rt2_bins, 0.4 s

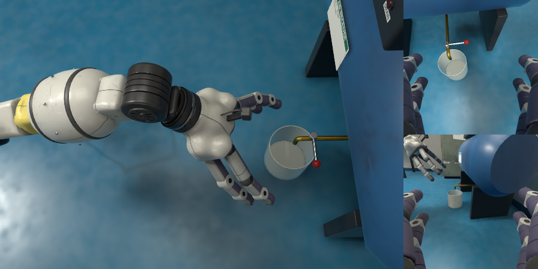R 697 -108 356, 44 89 -7, 90 -44 9, 202, tips 29 -117 235, 29 116 235, -29 116 235, -29 -116 235. L 704 434 336, 65 -22 -73, -34 -94 -2, 202, tips 29 117 235, 29 -117 235, -29 -117 235, -29 117 235. Camera 545 188 1143, 3 36 -93, 98 -20 -4

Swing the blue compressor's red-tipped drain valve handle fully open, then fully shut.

1 128 128 128 128 128 128 0 128 128 128 128 128 128 128 128 128 128 128 128 128 128 128 128 128 128 0 128 128 128 128 128 128 128 128 128 128 128 128
